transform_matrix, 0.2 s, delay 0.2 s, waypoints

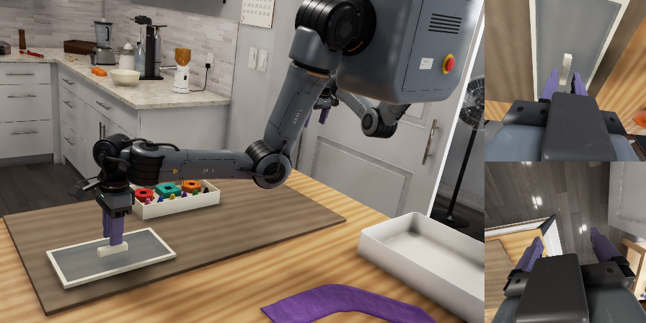R 567 -378 184, 20 -5 -98, 0 -100 5, 94. L 247 625 73, 0 1 -100, -100 1 0, 29. Base. Camera -602 975 608, 72 -61 -34, -61 -78 11
right matrix: 0.980 -0.004 0.201 0.567 0.006 -0.999 -0.046 -0.378 0.201 0.046 -0.979 0.184; gripper: 0.094
left matrix: -0.013 -1.000 -0.001 0.247 -1.000 0.013 0.005 0.625 -0.005 0.001 -1.000 0.073; gripper: 0.029
base: 0.000 0.000 0.000

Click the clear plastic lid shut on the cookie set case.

right matrix: 0.982 -0.008 0.190 0.567 0.002 -0.999 -0.051 -0.378 0.190 0.050 -0.981 0.184
left matrix: -0.013 -1.000 -0.003 0.248 -1.000 0.013 0.005 0.626 -0.005 0.003 -1.000 0.041
base: -0.001 0.000 0.000
